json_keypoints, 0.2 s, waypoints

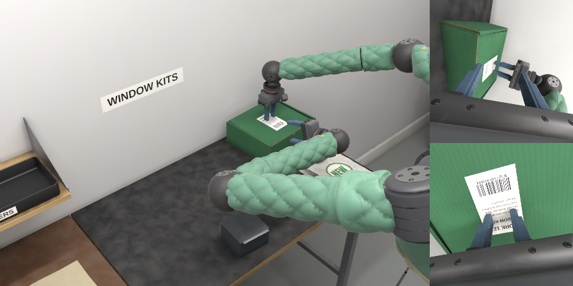R 975 -240 122, 1 0 -100, -7 100 0, 30. L 773 -155 188, 95 1 -31, 31 0 95, 64. Base. Camera -202 983 1223, 63 -50 -59, -63 -78 -2
{"right": {"points": [974.3, -239.5, 242.2, 976.9, -264.8, 122.2, 973.3, -214.5, 122.1]}, "left": {"points": [658.6, -156.7, 224.9, 785.8, -154.9, 228.1, 759.8, -155.2, 147.8]}, "base": [0.0, 0.0, 0.000]}

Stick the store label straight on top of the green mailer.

{"right": {"points": [967.6, -239.5, 241.3, 969.9, -264.6, 121.3, 966.3, -214.3, 121.3]}, "left": {"points": [641.8, -123.7, 233.5, 770.1, -125.2, 242.5, 743.0, -125.3, 154.1]}}
